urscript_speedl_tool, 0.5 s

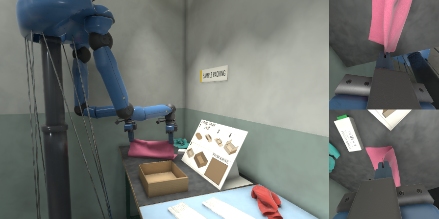R 43 341 1288, 4 99 15, -23 16 -96, 3. L -234 343 1351, 5 99 14, -22 15 -96, 3. Base. Camera 462, 0 10 100, 100 1 0

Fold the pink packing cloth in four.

speedl(in_tool([-0.007, 0.043, -0.137, 0.22, 0.00, 0.00]), a=5) # right
rq_move(246) # right
speedl(in_tool([-0.005, 0.044, -0.137, 0.22, 0.07, 0.01]), a=5) # left
rq_move(246) # left
set_base([0.000, 0.000, 0.000])
